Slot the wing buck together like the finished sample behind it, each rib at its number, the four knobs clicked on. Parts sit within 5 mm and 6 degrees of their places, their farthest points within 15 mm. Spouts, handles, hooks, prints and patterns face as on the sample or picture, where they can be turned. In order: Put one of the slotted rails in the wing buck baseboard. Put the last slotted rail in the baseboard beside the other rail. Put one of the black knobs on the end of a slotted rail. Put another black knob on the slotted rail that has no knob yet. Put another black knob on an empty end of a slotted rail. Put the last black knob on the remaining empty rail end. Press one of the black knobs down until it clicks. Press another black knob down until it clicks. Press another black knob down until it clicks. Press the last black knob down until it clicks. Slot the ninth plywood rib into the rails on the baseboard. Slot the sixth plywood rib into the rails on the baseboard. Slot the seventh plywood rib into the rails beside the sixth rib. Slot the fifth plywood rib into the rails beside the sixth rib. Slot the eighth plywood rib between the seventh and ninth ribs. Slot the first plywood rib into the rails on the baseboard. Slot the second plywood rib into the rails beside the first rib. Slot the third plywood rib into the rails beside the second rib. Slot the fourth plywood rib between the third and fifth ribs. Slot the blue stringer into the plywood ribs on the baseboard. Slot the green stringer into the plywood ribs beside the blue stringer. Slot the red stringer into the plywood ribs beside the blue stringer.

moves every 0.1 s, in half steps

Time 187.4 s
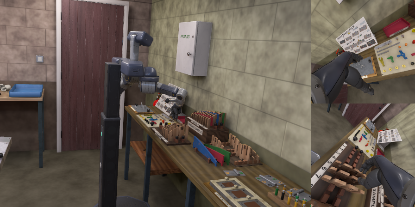C513 R550642764514599503474501596017t515531624i524563625m506563625r490540566l479539560e488580772 L460607903499600500417499444096t515512623i521394624m504394625r487393622l472396602e421615845

R584494428500536497500e584502501
R582498427500536497500e588506493
R579498427500534497500e586504489
R580496430500534497500e582504484
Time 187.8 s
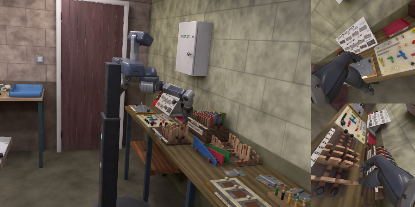C513 R568641749516599499500501600017t515531624i524563625m506563625r490540566l479539560e508581771 L460607903499600500417499444096t515512623i521394624m504394625r487393622l472396602e421615845

R580496430501536496500e578500479
R581498428501536496500e576498475
R581496428500534497500e574498471
R581496428498534496500e566502469
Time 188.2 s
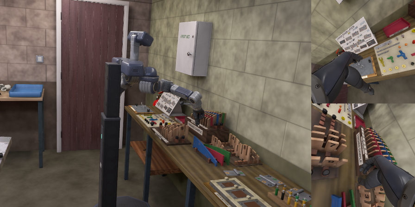C513 R587641733517598495527501596017t515531624i524563625m506563625r490540566l479539560e526581765 L460607903499600500417499444096t515512623i521394624m504394625r487393622l472396602e421615845

R580496430498534496500e558500469
R580496430498536496500e556498465
R581496428498536496500e556496462
R583498429498534496500e551500461
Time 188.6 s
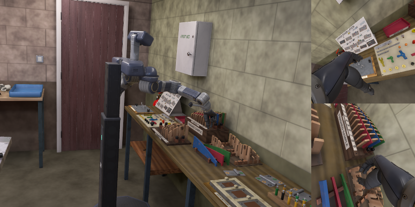C513 R605640718517598489552501586017t515531624i524563625m506563625r490540566l479539560e539581757 L460607903499600500417499444096t515512623i521394624m504394625r487393622l472396602e421615845

R583496429498534496500e547502460
R583496429498536496500e548496456
R580496430498536496500e543498455
R581496431498534496500e540502453
